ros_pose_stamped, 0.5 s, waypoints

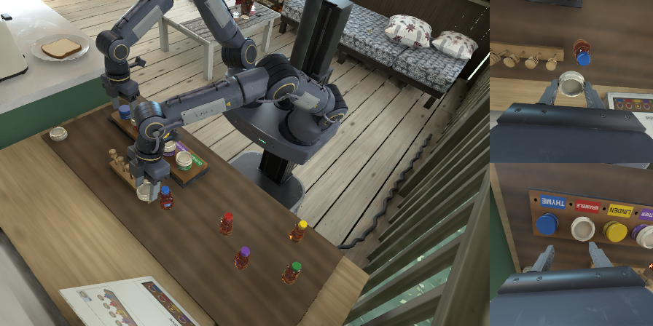R 523 -289 903, 4 0 -100, -20 98 0, 68. L 667 21 903, 21 1 -98, -1 100 1, 50. Base. Camera 888 457 1577, -55 -35 -75, -66 74 13
right_pose: {position: {x: 0.5234, y: -0.2887, z: 0.9032}, orientation: {x: -0.099, y: 0.995, z: 0.000, w: 0.018}}
right_gripper: {position: 0.0684}
left_pose: {position: {x: 0.6667, y: 0.0209, z: 0.9034}, orientation: {x: -0.004, y: 0.994, z: 0.003, w: 0.107}}
left_gripper: {position: 0.0505}
base: {forward: 0.0000, left: 0.0000, turn_left: 0.000}

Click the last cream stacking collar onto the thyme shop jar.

right_pose: {position: {x: 0.6652, y: -0.3999, z: 0.8900}, orientation: {x: 0.071, y: 0.990, z: -0.011, w: 0.122}}
left_pose: {position: {x: 0.5584, y: -0.1110, z: 0.9278}, orientation: {x: -0.004, y: 0.995, z: 0.004, w: 0.104}}
left_gripper: {position: 0.0384}
